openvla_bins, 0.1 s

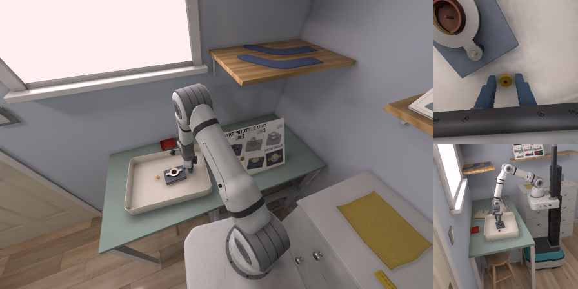R -158 150 948, 0 67 74, 6 -74 67, 30. Base. Head -14 48. Camera 828, 0 -67 -74

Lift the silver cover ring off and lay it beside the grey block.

128 127 127 128 128 128 69 128 128 128 128 128
